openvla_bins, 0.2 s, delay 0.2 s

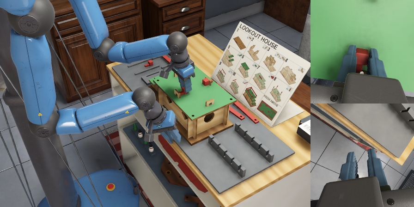R 67 123 1265, 46 62 63, 87 -20 -45, 20. L 123 -67 1430, 20 68 71, 49 56 -67, 21. Base. Camera 1063, -5 -76 -65

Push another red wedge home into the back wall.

128 128 128 128 128 128 53 121 131 125 128 128 128 0 128 128 128
